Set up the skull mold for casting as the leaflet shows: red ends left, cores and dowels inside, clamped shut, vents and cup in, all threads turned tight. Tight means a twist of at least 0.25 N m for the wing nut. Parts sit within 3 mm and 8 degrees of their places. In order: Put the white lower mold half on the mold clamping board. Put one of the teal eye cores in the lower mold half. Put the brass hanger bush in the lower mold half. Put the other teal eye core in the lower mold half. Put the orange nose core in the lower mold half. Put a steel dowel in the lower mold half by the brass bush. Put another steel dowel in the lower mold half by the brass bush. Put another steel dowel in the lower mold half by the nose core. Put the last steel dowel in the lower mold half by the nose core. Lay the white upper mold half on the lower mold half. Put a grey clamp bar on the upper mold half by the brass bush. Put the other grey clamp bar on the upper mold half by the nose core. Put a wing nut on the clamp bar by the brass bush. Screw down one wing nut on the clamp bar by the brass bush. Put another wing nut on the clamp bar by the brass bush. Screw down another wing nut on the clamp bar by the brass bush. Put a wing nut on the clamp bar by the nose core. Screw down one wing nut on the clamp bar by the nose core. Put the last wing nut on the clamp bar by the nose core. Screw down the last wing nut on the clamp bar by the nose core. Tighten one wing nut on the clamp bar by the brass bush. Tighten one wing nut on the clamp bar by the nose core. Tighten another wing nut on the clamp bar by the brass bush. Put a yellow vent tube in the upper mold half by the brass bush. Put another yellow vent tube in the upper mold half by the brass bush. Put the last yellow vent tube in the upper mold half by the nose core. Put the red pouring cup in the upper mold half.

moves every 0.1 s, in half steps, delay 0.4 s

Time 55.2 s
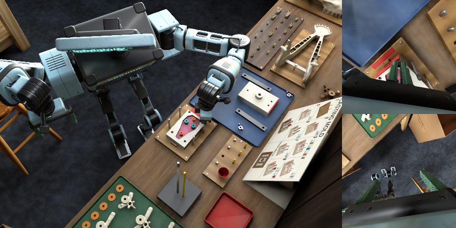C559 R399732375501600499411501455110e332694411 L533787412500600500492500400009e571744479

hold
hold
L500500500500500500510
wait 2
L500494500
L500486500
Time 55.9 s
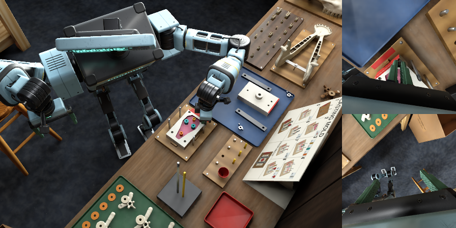C559 R399732375501600499411501455110e332694411 L533787412499600500492500400009e571744479

L505468497
L514450491500500500503
L521446485
L529452482
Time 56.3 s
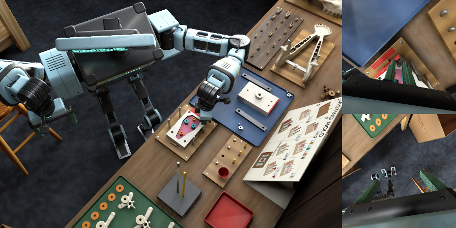C559 R399732375501600499411501455110e332694411 L533785412499600500492500400019e571743479

L540474475
L554500466
L567524459
L578536453500500498500e494508483
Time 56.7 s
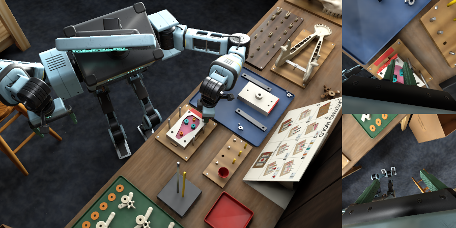C559 R399732375501600499411501455110e332694411 L537775410499600500492500400022e570739477

L582542452
L580540452
L565536461
L545526472
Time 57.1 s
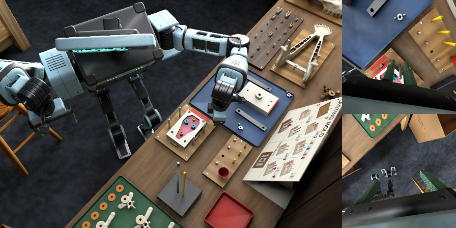C559 R399732375501600499411500455110e332693411 L548777402499600500492500400022e569740474

L525514484
L509506494
hold
hold
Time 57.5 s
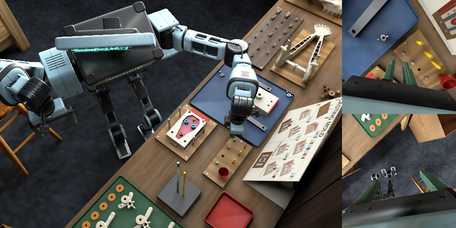C559 R399732375501600499411501455110e332693411 L563785393499600500492500400022e567743469

L500502500
L500516500
L502532500
L502536500
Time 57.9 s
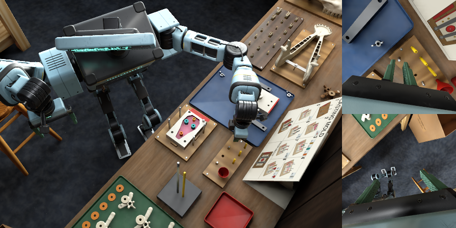C559 R399732375501600499411501455110e332693411 L565786392500600500492500400022e567744468

L500532500
L498518500
hold
L500500500
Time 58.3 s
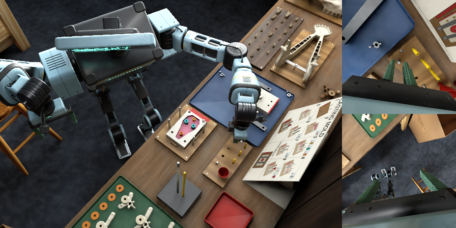C559 R399732375501600499411501455110e332693411 L566792392500600500492500400022e567746469

L500500500500500500478
hold
hold
hold
